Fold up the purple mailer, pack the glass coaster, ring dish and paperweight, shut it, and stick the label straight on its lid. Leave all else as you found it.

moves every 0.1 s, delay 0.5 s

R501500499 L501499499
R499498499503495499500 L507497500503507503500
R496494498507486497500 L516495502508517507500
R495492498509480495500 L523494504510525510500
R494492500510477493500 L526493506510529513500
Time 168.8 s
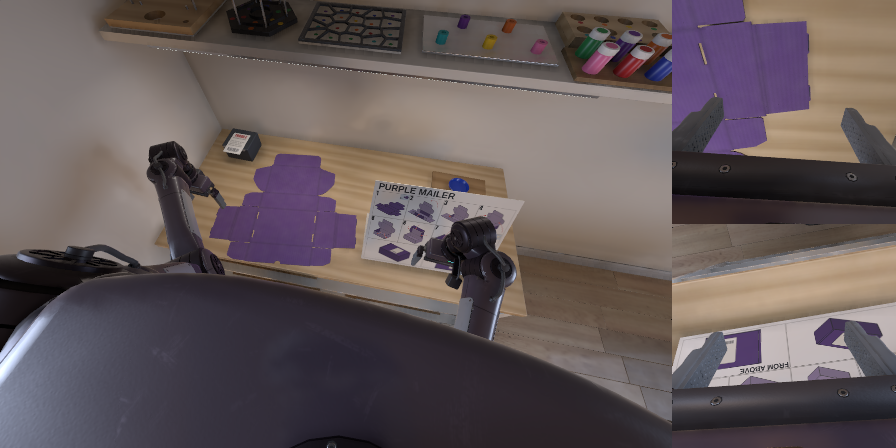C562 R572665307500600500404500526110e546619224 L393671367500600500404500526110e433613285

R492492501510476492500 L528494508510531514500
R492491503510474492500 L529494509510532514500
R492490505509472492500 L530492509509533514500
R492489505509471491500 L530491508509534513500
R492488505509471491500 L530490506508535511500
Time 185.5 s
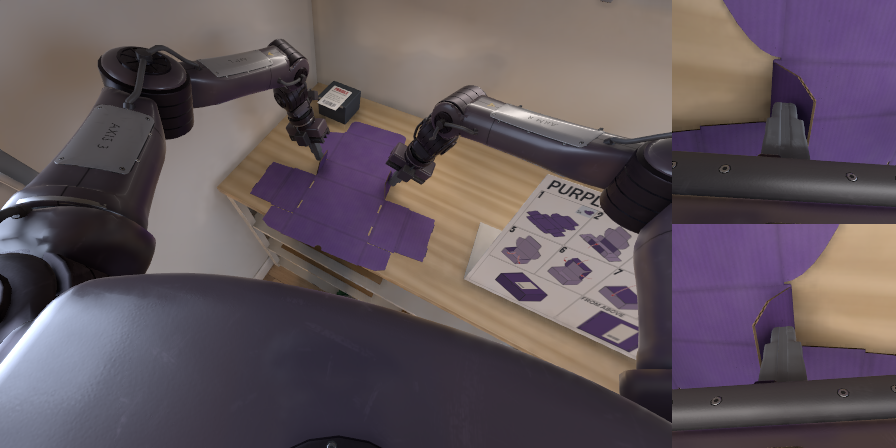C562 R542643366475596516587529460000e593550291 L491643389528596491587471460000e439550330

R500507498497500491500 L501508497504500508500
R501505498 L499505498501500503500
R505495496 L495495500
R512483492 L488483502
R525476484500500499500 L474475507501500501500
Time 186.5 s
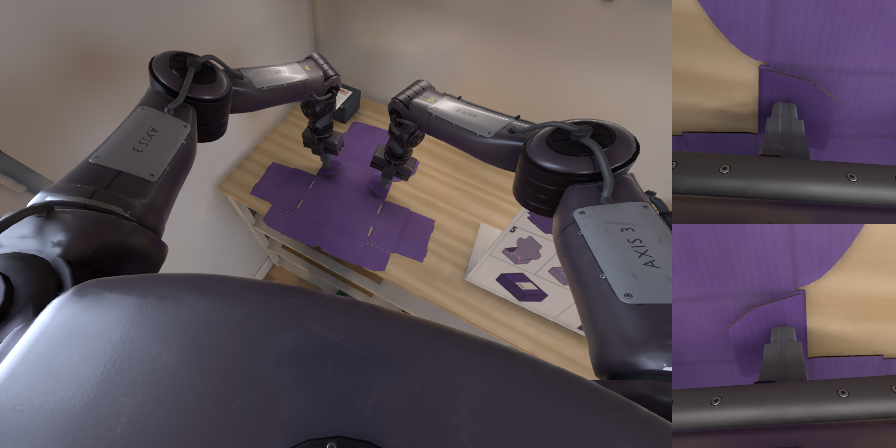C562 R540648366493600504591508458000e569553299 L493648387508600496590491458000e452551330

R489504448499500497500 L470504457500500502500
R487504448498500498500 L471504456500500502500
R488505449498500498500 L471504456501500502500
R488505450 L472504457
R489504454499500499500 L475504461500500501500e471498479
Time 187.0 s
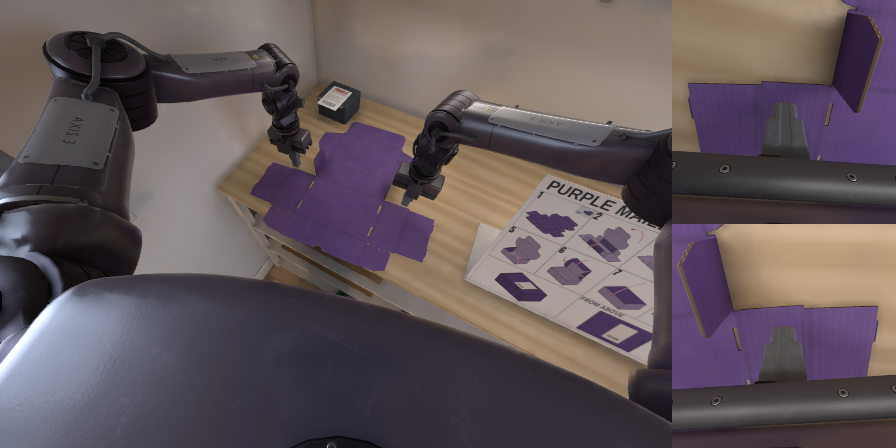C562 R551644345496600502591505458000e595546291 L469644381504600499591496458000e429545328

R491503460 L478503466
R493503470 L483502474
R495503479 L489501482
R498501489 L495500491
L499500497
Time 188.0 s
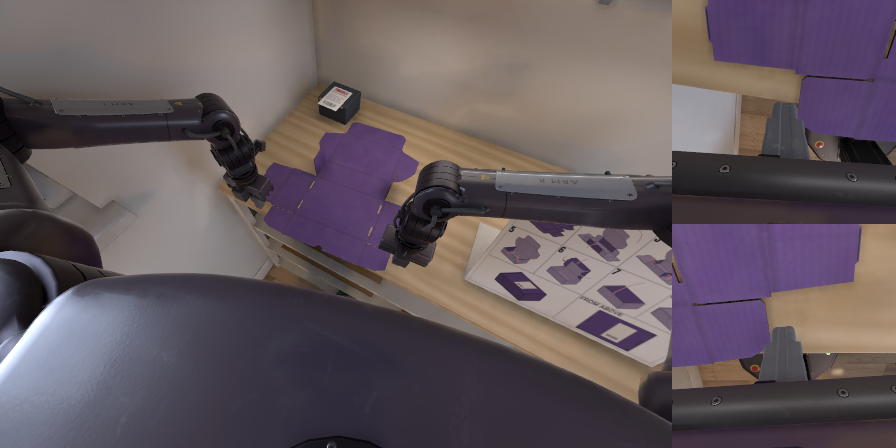C562 R541648306500600500591500458000e605550284 L447648349500600500591500458000e395544309

R500512499501505500500 L501512499501495500500
R498507499 L503506497
R497502501 L504501496500499500500
R495501501e494499505 L505501497
R493501502 L506500497
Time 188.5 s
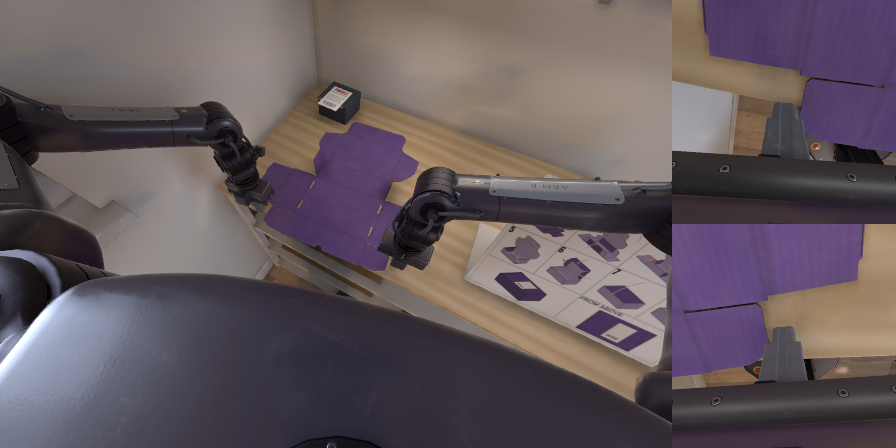C562 R541653306500600500589500454000e604553284 L446653348499600500593500464000e395546309

R494500502500500501500 L506499497
R497498501 L503498498
R498496500497500502500 L502496498497500501500
R498494500493500504500 L503493498493500503500
R498491501491499506500 L504490498490501504500e521493519
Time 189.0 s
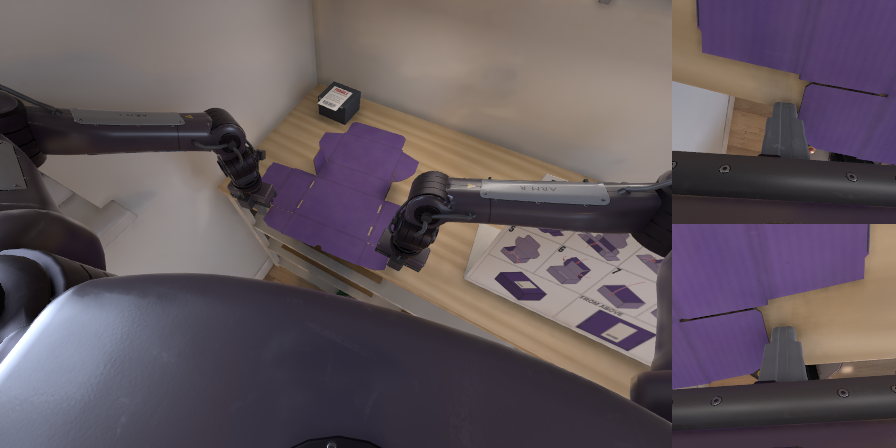C562 R540655306501600500587499451000e603554286 L447655348499600500595501468000e396547310

R496488501490497506500 L506487498488503504500e524494520
R493484503493493506500 L508484497491507502500e517494514
R490482504497490506500 L511482495495511498500
R487482505502490508500 L514482494496510493500
R484484506505493511500 L516485492495507489500
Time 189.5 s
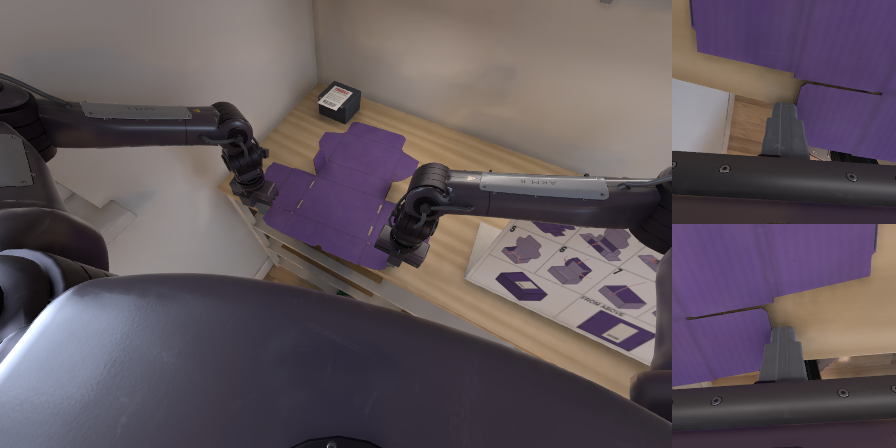C562 R539653306498600492587498451000e602553286 L448653347496600493594502467000e399547313

R482489507507497512500 L518489491495504488500
R479493508508500511500 L521494490497501487500
R477497509509503509500 L523498489500497488500
R477496509510505506500 L521497490502495489500
R477498509510506504500 L522498488504494489500
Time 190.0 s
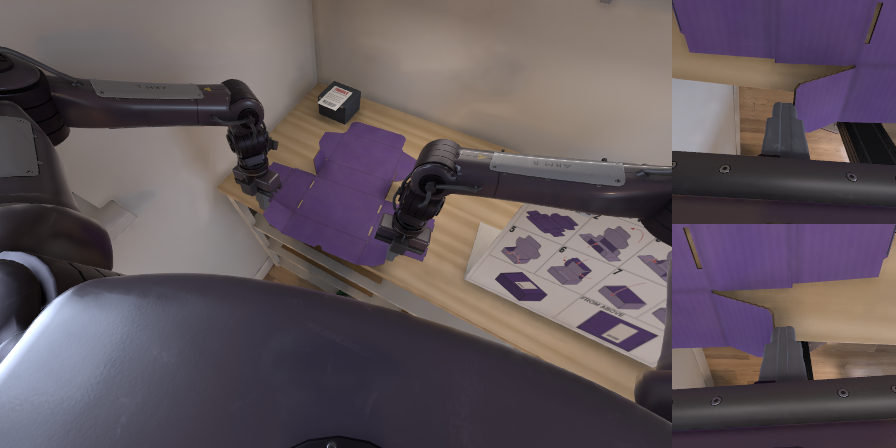C562 R536645308489598484593504464000e602550286 L451645346496598482589495454000e404543317

R477503509510507504500 L523502487504493491500
R478509508508505503500 L523508488503495493500
R481514507505502500500e483508512 L521513491503498496500
R486518506500500495500 L516517493504499503500
R491519505496500490500 L510519495505500509500
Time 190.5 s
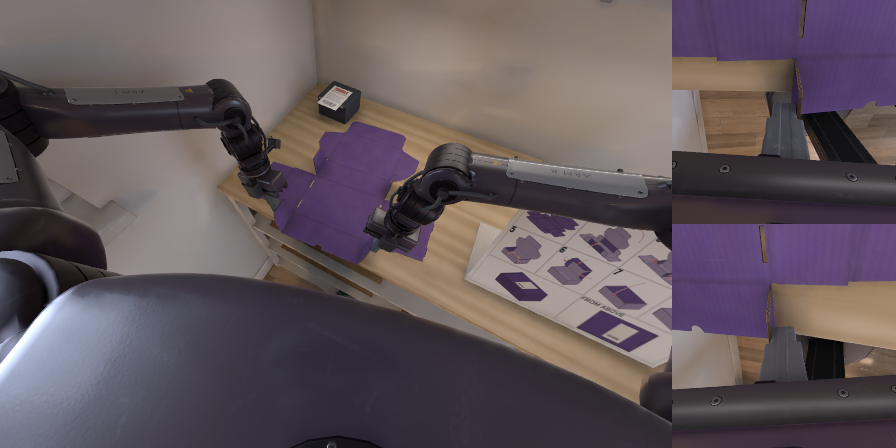C562 R524642313474597501590524463000e606552282 L462642341518597481587476457000e398544312

R495517502495500487500 L506517496506500513500e525501521
R498513500495500487500 L503514497506500513500
R500508499497500492500 L502508498504500508500
R502503498499500497500 L499503499
R506493496 L495493501500500501500
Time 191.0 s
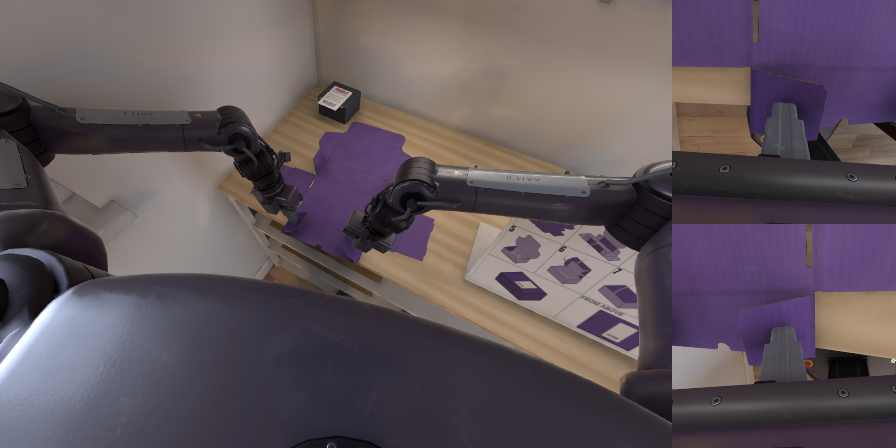C562 R514649318477597510588525460000e598556288 L473648336522597490589475461000e397548311

R513481493499500499500 L488481504
R527475490499500498500 L476474512501500502500
R539477485499500497500 L465476519502500503500
R547484485498500497500 L461484524502500504500
R551492489498500496500e531481482 L461491530502500505500
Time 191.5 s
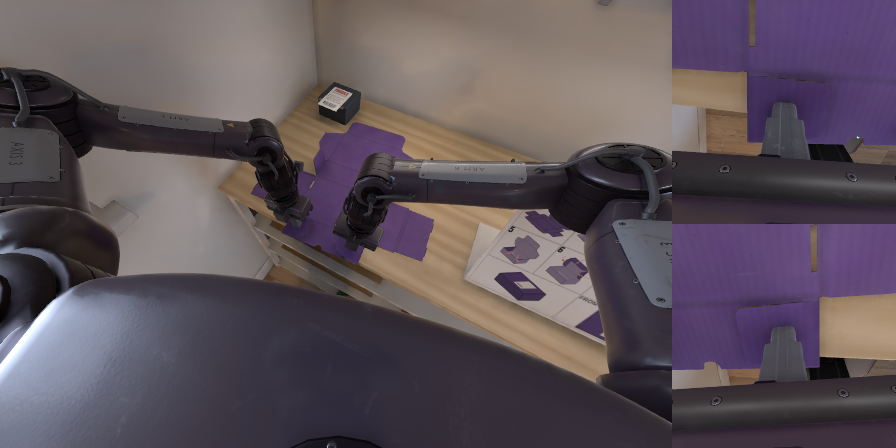C562 R513653319492600504591508459000e584557296 L474653336508600497591491459000e407549319

R552499498498500496500e524478484 L466498537501500505500e502495502
R551502507498500496500e519487485 L471502542502500504500e511494509
R550506513498500496500e515494487 L477506546502501504500
R549508515498500496500 L481507546502500505500
R544507515499500497500 L484507541502500504500
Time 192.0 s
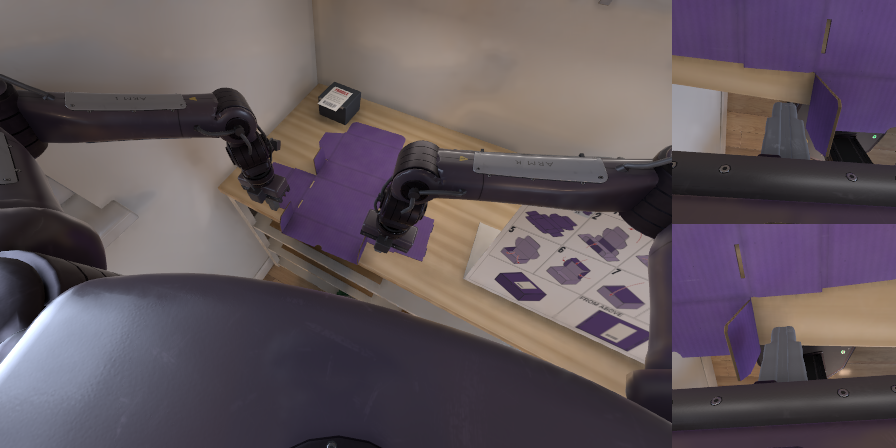C562 R532643312497600501591503458000e598550290 L457643346503600499591497459000e398544312

R539506512499500498500 L486506535
R529504509 L489504526501500501500
R519503506 L493502518
R510501502 L497500508
hold
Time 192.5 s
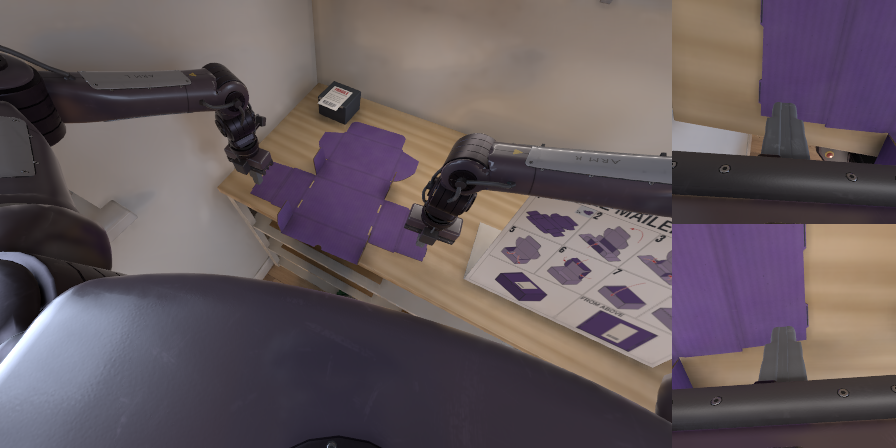C562 R560645318505600498591495459000e609543281 L443645370495600502591506459000e404542316

L501499499
hold
R500500499
hold
R500500499
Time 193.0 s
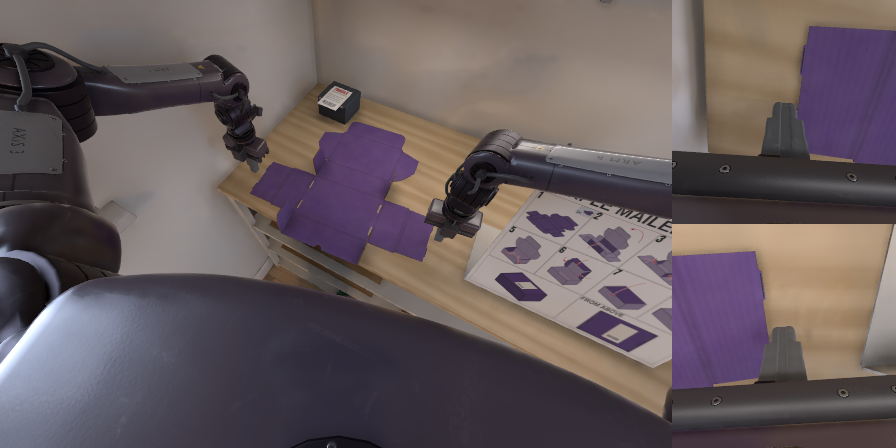C562 R571647322506600497591493459000e612543277 L438647381493600502591507459000e411544321

R500500500
hold
R500500499
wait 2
R500509499500500499500 L499508499
R500517499500499499500 L499517500
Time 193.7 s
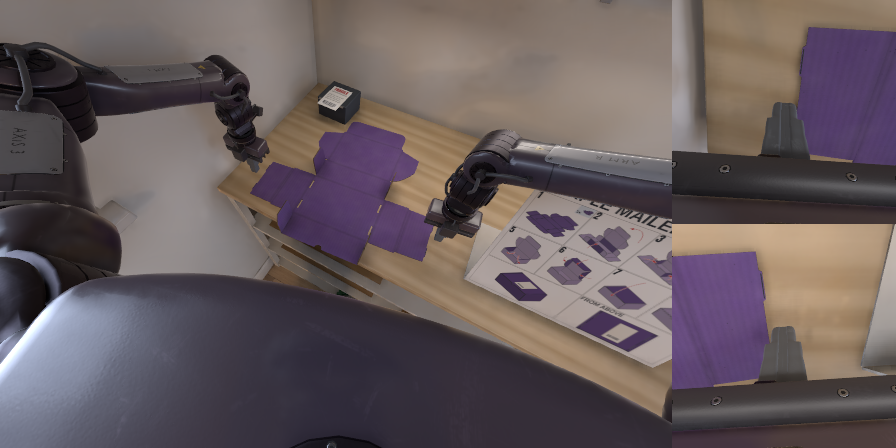C562 R571647322506600497591493459000e612543277 L438647382493600503591507459000e411544321

R500517500501498501500 L500518500500502499500
R500512501501496502500 L501513500500504498500
R500507500502494504500 L502506498499506496500
R498502500503494505500 L503501497498506495500
R496501500502497504500 L504501497498504497500
R495501501 L506500497
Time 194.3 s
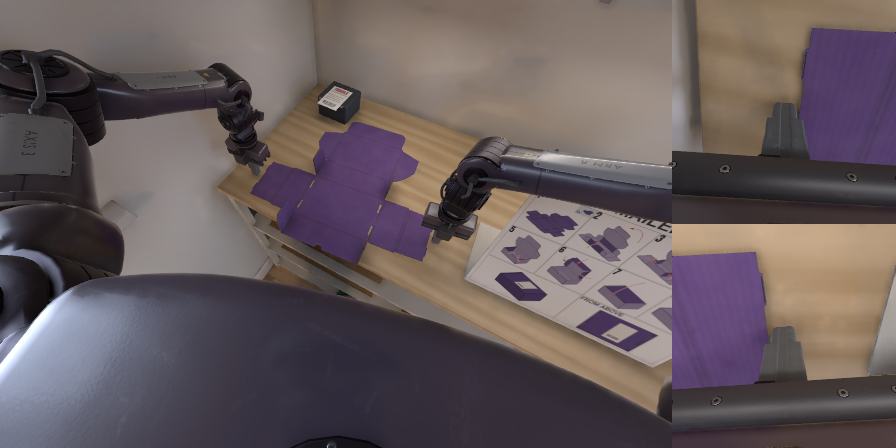C562 R571652322507600497591493460000e611545278 L438652382494600502591507459000e412546322

R496500501 L505499497
R496498501501499500500 L503497498501500499500
R496496501504499499500 L502495498504500498500
R496493500507500498500 L503492498507500496500
R496489500511501497500 L505489497510499495500
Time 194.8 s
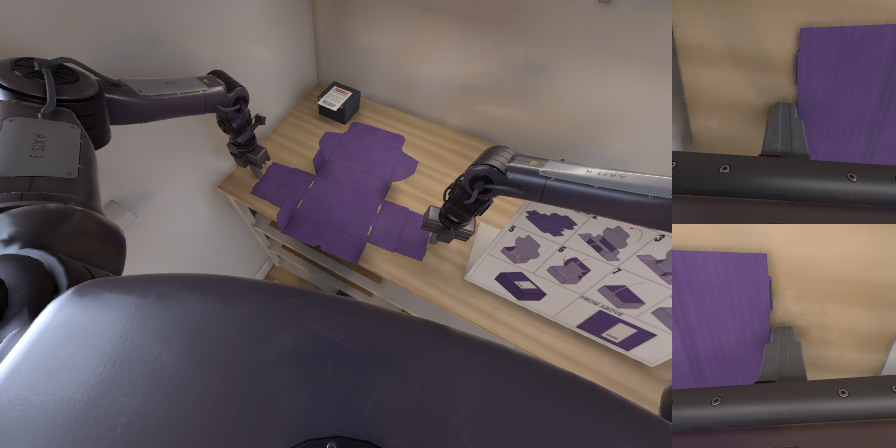C562 R570655323501600500594499467000e613547277 L439655382499600500587501451000e412548322

R495486501512503496500 L506487496511498494500
R492483503509507498500e499493501 L509484495507494494500
R489481504506510501500e498493503 L512481495503490495500
R485481506504509502500 L516480494501490496500
R483482507502507503500 L518482492499493497500
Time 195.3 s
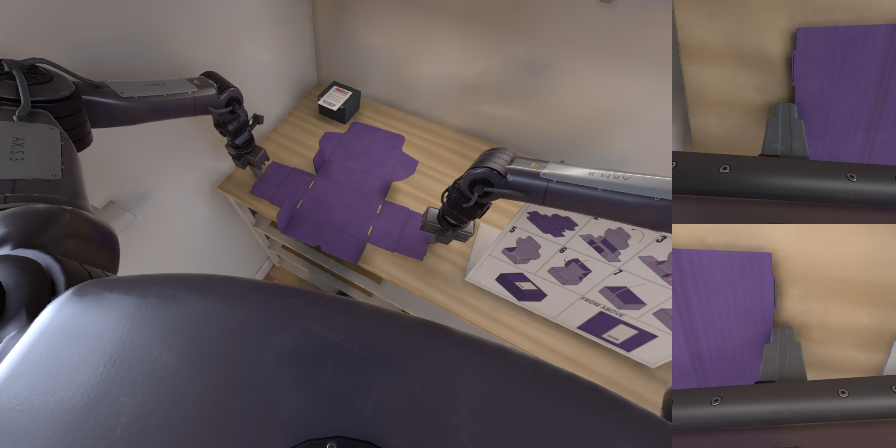C562 R569653323504600506594498467000e613546275 L439653381502600508588502452000e408547319

R481485509501504503500 L520486491498497498500
R480491509499501503500 L521492491498499500500
R478496510496499503500 L523497490495502501500
R478501510493497504500 L523501490492504503500
R478502511492495504500 L522502491492505504500
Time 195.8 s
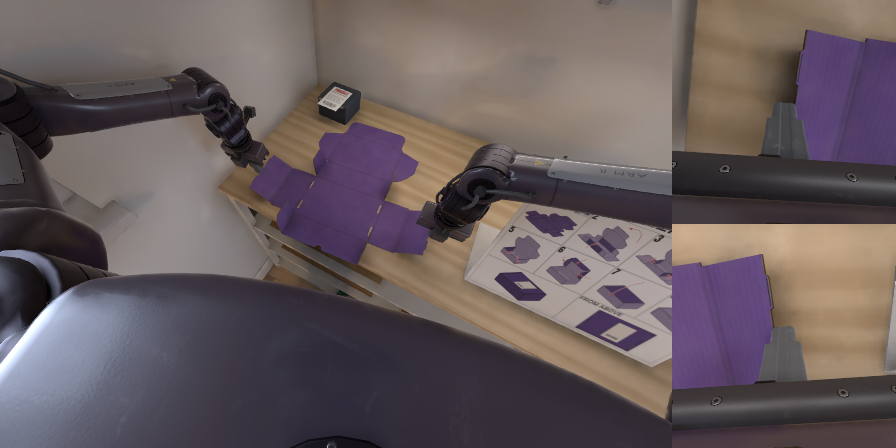C562 R566644325510598517589499454000e614543276 L443644380506598518594500465000e399545313

R480504509492494504500 L522504490492506503500
R488513503494496503500 L513512492493504503500
R497518499496499502500 L504518496496501502500
R498506499 L503507497498500501500
R494490502500500501500e495493503 L506490496499500500500
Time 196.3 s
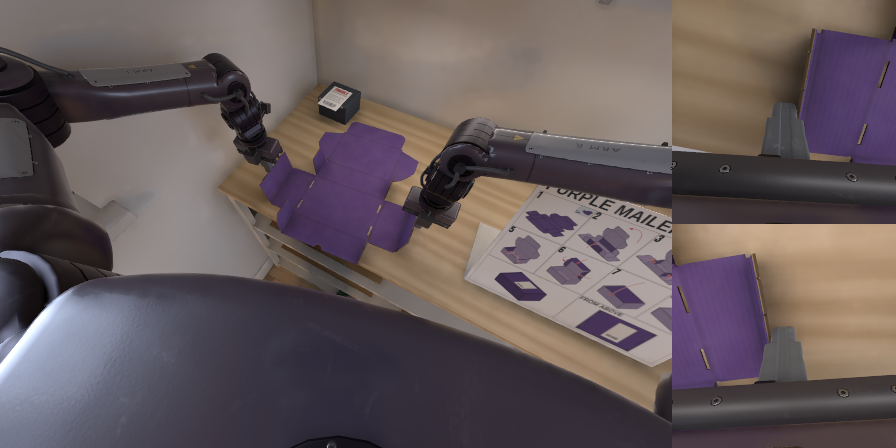C562 R555641329505600509589500455000e608542282 L454641375503600509593500463000e404543316

R490482504502500503500 L511481494499500497500e502491500
R487481505503500505500 L514480492498500495500
R485482505503500507500 L516481492498500494500
R483483507503500507500 L518484492497500494500
R481487508503500506500 L520487490497500494500
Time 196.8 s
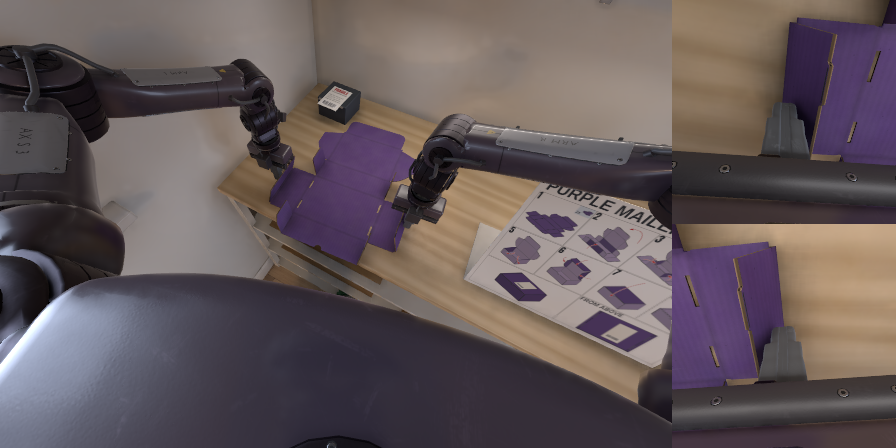C562 R550645331501600500591499459000e601545287 L458645372500600500591500459000e413545322

R479490509503500506500 L522490490497500493500
R477493510503500507500e495500504 L524493489497500493500
R475496510503500507500 L526497487497500494500
R473501511 L529501486
R471507512501500501500 L530506485
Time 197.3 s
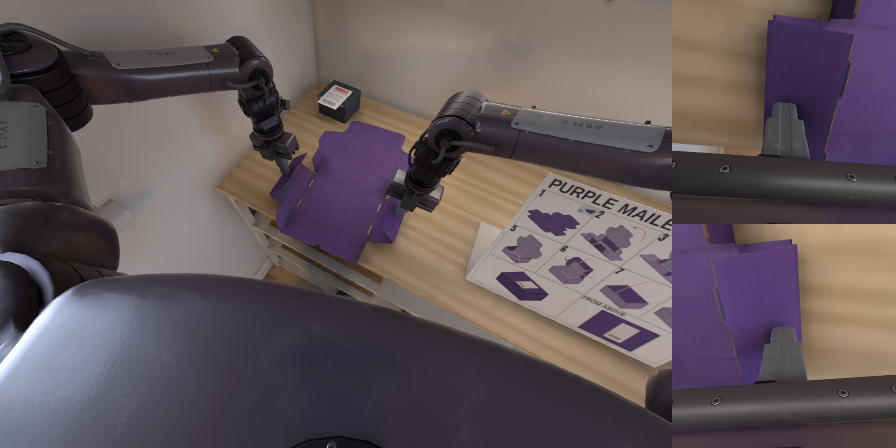C562 R542634335491599504591510459000e602541286 L467634369509599496591490459000e412540321

R473512511 L528512486
R477515509 L523515489
R487511505 L513510493
R498504500 L503503498
R507493496500500499500 L496493501501500501500
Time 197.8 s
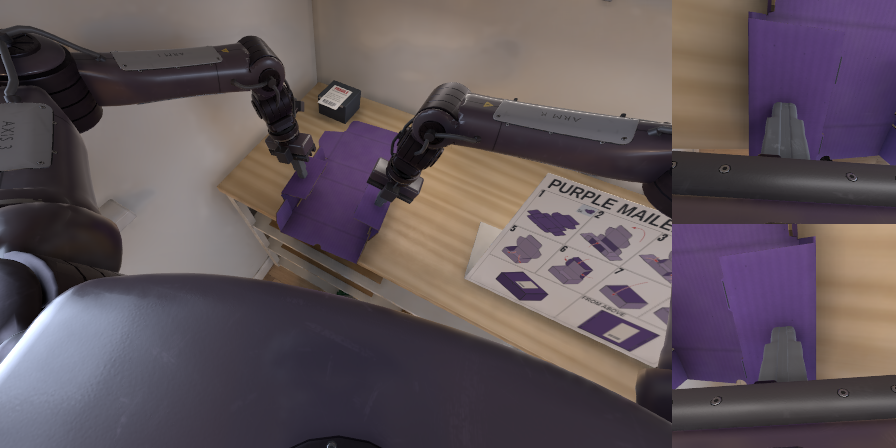C562 R528633342481598508589520460000e597542290 L481633363518598492589480460000e413541322

R512483494499500498500 L491483503501500502500
R515475492499500497500 L486474505502500503500
R519470491498500496500 L483469506502500504500e495481497
R521469490498500496500 L481468508502500504500e498475497
R522470489499500496500e509476492 L479471508502500504500e499473496
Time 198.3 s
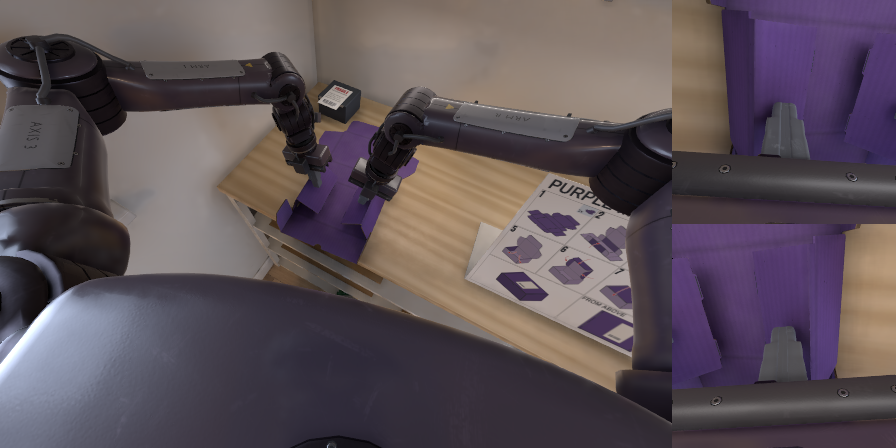C562 R520636345481598509589520460000e588545295 L489636359518598492589480460000e419544325

R522476488499500497500e508475491 L480476507501500503500e499477495
R519481491498500497500e506481492 L483481507501500502500e500484497
R511490494 L490489504
R503497497 L497497500500500501500
L500499499
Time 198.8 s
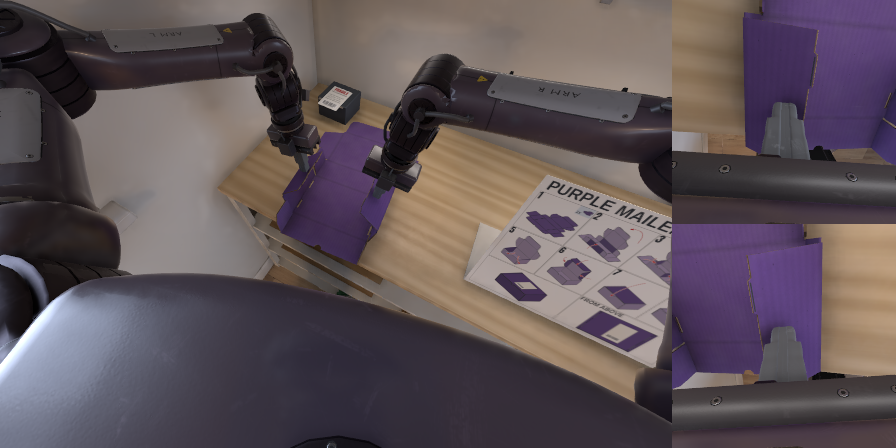C562 R529623341487599506590514460000e593538292 L480623363512599495590486459000e415536323

hold
R501499499
hold
R498499495500505500540e497497501 L506500496500496501500
R494500488499514500540e495493501 L516500492500489501500
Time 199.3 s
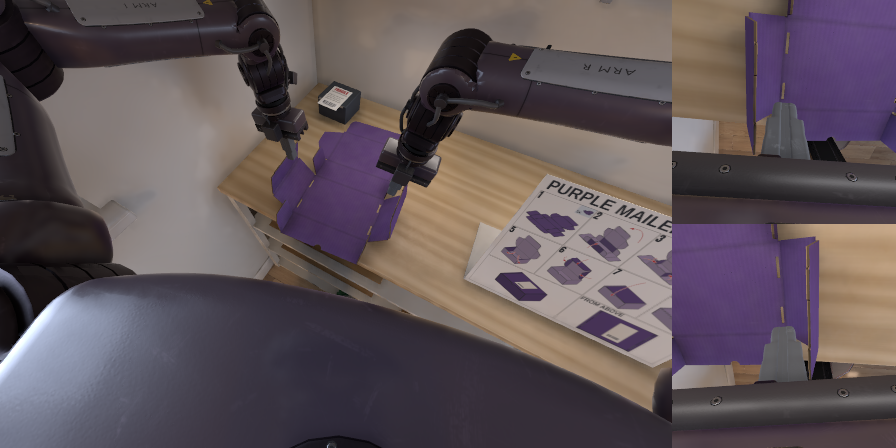C562 R535616338491599504591510459000e596529288 L474616366510599496591489459000e413529320

R490501481498522500540e496497502 L527501488499481502500e517498508
R486500475497527499540e495497502 L535501484499473503500e525496511
R484500472497529499540e492496503 L538505482499468503540e528501512
R484501472497531499540e491494503 L537512483498464503540e530508513
R484504472497533499538e490495504 L531521486498461503540e531508512
R484507473497535499500e489501506 L523531489499459503540e527514511
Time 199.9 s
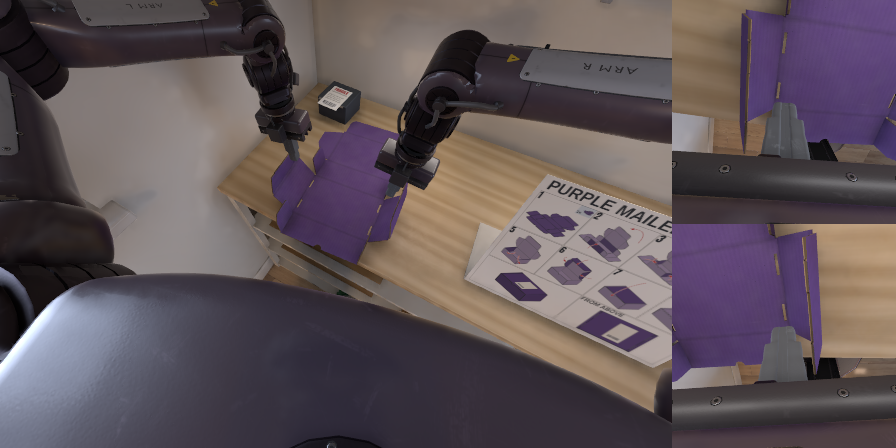C562 R534616336491600504586510450000e596527288 L477616364509600496594490466000e415529321

R486513477498535499500e487502507 L515538493500460503540e521523509
R489521483498534499500e487508509 L508541495500461503540e517528506
R493525489498532499500e490517509 L504539497501464502540e514528505
R498525495498530499500 L503535498501467502540e512524504
R500520498499528499500 L502528498501475502540e511521502
